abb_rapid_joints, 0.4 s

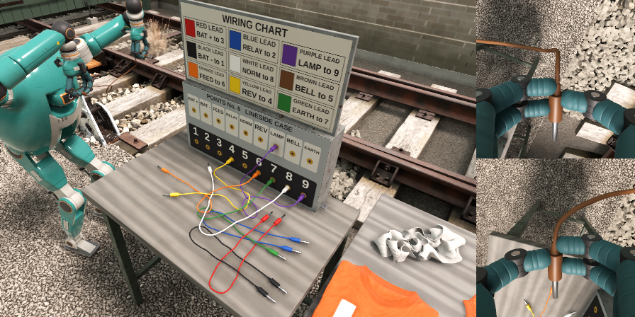R joints 129 66 -63 112 121 -105 -8, 386 -124 1115, 0 0 -100, 0 100 0, 5, tips 0 -12 127, 12 8 130, -12 11 131. L joints 111 92 -50 114 -61 113 147, 386 299 1109, -1 0 -100, 0 100 0, 4, tips 0 12 128, 12 -7 129, -12 -11 131. Torso joints 414. Base. Camera 1304 -1017 1705, -24 75 -62, 95 32 1
T_ROB_R: MoveAbsJ [128.5,65.5,-63.1,111.7,121.1,-105.0,-8.2], vmax, fine, tool0;
T_ROB_R: g_MoveTo 4.5;
T_ROB_R: Set_thumb [0.0,-12.2,127.4];
T_ROB_R: Set_index [11.5,8.2,130.4];
T_ROB_R: Set_middle [-11.5,10.6,131.0];
T_ROB_L: MoveAbsJ [111.0,91.9,-50.3,113.8,-61.0,112.8,146.6], vmax, fine, tool0;
T_ROB_L: g_MoveTo 4.3;
T_ROB_L: Set_thumb [0.0,12.4,128.3];
T_ROB_L: Set_index [11.5,-7.2,129.5];
T_ROB_L: Set_middle [-11.5,-10.8,130.5];
Set_torso [414.1];
Set_base [0.0,0.0,0.0];

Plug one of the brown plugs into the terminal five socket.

T_ROB_R: MoveAbsJ [128.4,65.6,-63.1,111.8,121.1,-105.0,-8.3], vmax, fine, tool0;
T_ROB_R: g_MoveTo 0.0;
T_ROB_R: Set_thumb [0.0,9.2,110.7];
T_ROB_R: Set_index [11.5,-11.1,116.1];
T_ROB_R: Set_middle [-11.5,-11.5,116.2];
T_ROB_L: MoveAbsJ [111.1,91.7,-50.4,113.7,-61.0,112.9,146.8], vmax, fine, tool0;
T_ROB_L: g_MoveTo 0.0;
T_ROB_L: Set_thumb [0.0,-10.6,110.1];
T_ROB_L: Set_index [11.5,11.9,116.1];
T_ROB_L: Set_middle [-11.5,11.0,116.3];
Set_base [-15.8,-62.8,6.2];
